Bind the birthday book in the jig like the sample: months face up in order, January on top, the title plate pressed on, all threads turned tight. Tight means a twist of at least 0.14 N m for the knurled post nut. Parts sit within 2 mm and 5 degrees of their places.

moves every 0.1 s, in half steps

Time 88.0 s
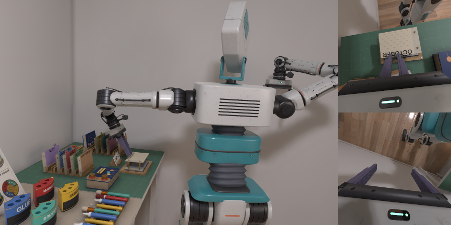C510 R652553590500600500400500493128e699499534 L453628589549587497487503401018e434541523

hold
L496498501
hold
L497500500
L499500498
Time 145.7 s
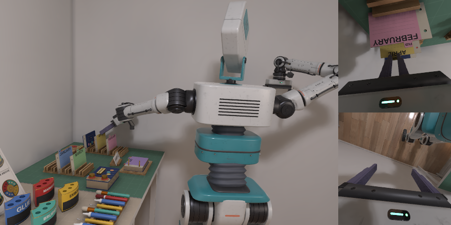C510 R651553590500600500400500493128e699499534 L396612645422561516480500402018e449562560

L488418501
L488406501
L487398503
L488400501499500498500
L497410490498498491500
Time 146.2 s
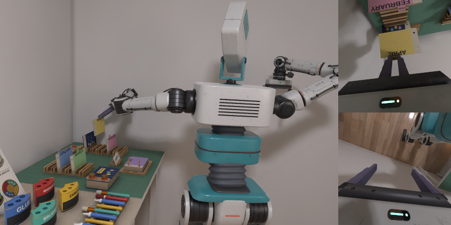C510 R652553590500600500400500493128e699499534 L394586645424563515480500402018e446553560

L513428477498498484500
L530472464496500475500
L543514454493500468500e484488472
L549532452493498465500e484492469
L551536451495496464500
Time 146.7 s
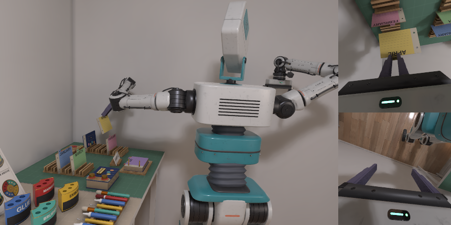C510 R651553590500600500400500493128e699499534 L404584634443581512481501402018e442548554

L552538450494498462500
L554538449492498463500
L555536450492498463500
L555536450494498462500
L554534449495498464500
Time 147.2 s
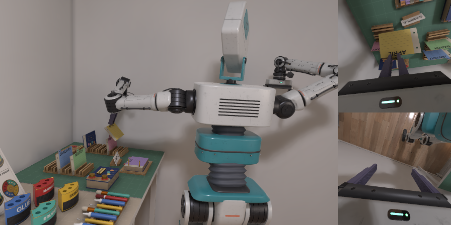C510 R652553590500600500400500493128e699499534 L417592621471596506483501401018e439548545

L552532450495498464500
L553532451492498463500
L555532450492500463500
L555530450495500464500
L552528450495498464500
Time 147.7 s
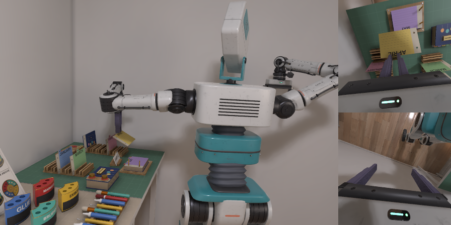C510 R652553590500600500400500493128e699499534 L433602606508600500484502401018e436546533

L553528451492498463500
L555528450492498463500
L555526450495498464500
L553528451495498464500
L546546457494500466500
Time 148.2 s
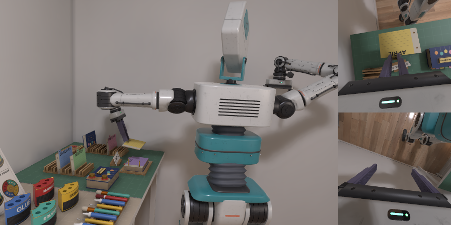C510 R652553590500600500400500493128e699499534 L447609594538592495486501401018e434541523

L536564465495500474500
L523566480496500485500
L508556494499500496500
L502532499
hold
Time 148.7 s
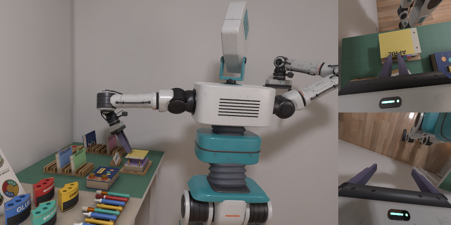C510 R651553590500600500400500493128e699499534 L452624589550587493486500401018e435544523

hold
hold
L500504500502500499500
L499510498
L497516500
